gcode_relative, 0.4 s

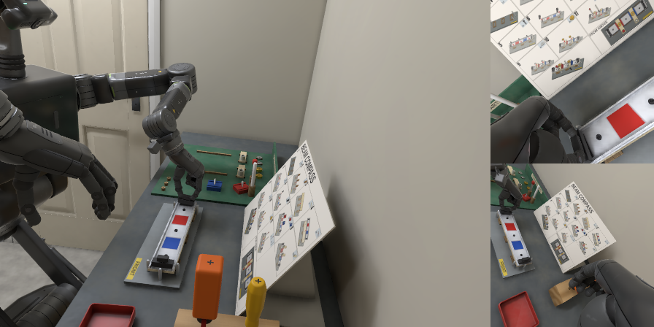R 519 -351 312, 0 0 -100, 64 77 0, 64, tips 14 7 124, 21 86 126, 4 87 125, -13 87 122, -27 89 109. L 475 114 73, -8 -4 -100, -96 -25 8, 10, tips 14 -29 124, 15 -65 125, 7 -45 63, -10 -43 56, -22 -42 51. Base. Camera 846 -651 593, -23 87 -43, 94 31 11

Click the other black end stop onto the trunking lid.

T1 G91 G1 X0.0 Y0.0 Z0.0 A0.0 B0.0 C0.0 S64.0
T2 G91 G1 X-1.2 Y0.2 Z-2.8 A1.2 B-3.6 C0.0 S0.0
